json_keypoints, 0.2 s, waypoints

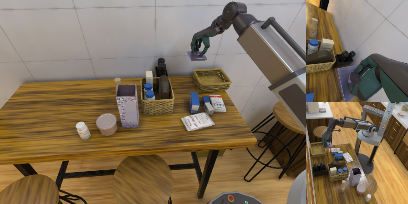R 729 -228 1255, 0 0 -100, 100 -9 0, 31, tips 16 26 121, 21 73 123, 4 70 122, -12 67 120, -28 69 108. Camera 411 494 1626, 47 -55 -69, -76 -65 0
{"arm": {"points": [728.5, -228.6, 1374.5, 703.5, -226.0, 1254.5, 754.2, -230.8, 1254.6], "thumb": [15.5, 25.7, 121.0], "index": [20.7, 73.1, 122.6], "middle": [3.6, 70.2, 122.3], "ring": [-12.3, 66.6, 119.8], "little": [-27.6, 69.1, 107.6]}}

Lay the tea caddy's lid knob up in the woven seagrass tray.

{"arm": {"points": [714.4, -279.2, 1368.9, 696.4, -277.9, 1248.9, 732.2, -281.3, 1248.9], "thumb": [17.4, 44.9, 114.7], "index": [20.3, 61.1, 120.5], "middle": [4.0, 64.2, 120.6], "ring": [-12.3, 66.5, 119.8], "little": [-27.5, 68.9, 107.6]}}
